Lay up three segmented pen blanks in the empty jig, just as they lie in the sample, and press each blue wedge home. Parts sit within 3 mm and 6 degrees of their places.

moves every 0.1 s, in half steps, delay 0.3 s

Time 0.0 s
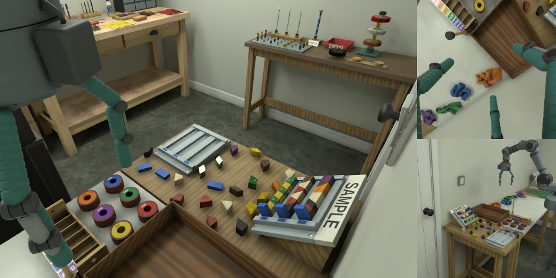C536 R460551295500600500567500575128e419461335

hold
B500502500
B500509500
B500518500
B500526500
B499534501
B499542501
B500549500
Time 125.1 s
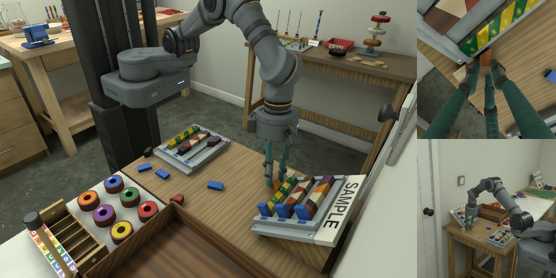C536 R541623375505599486441492420027e509520428

R476478516502466504500
R458486526502440504500
R442490538505416503500
R435496543505404503500
R432502543503400502500
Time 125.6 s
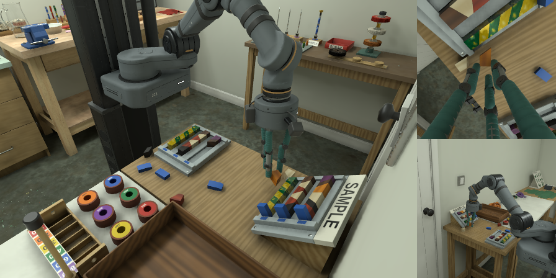C536 R539615377505599488451492413027e506515430

R432506543503400499500e458480508
R429510544504398498500e458486503
R438514542502408497500
R454518531500428496500
R470514519501452498500
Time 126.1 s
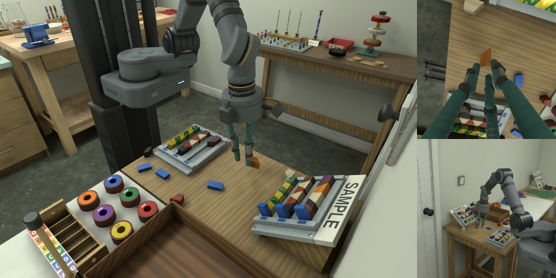C536 R521615388511599497535493407027e494506434

R486508508
R497502501500496500500
hold
hold
R499516502499498497500
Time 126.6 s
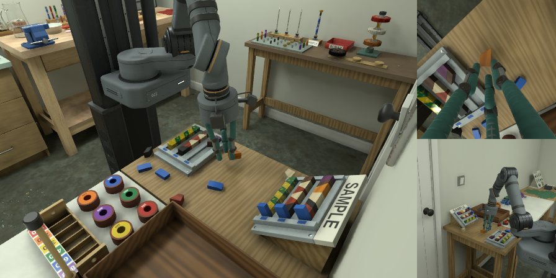C536 R510618395513599505580492440027e488504433

R499532502499496495500
R500528500
R501518498
R501508498
R500502500
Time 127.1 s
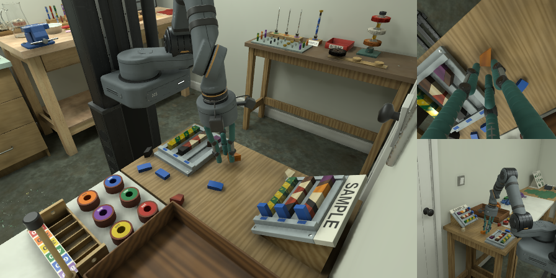C536 R510620395515599504580491441027e488506431

hold
hold
R500502500500498500511
hold
hold
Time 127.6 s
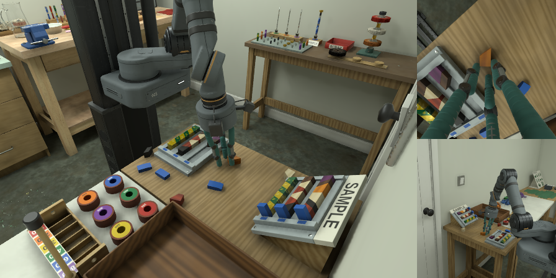C536 R510624395516599504580489442027e488507430

hold
hold
hold
R500494500
R500486500500502500500
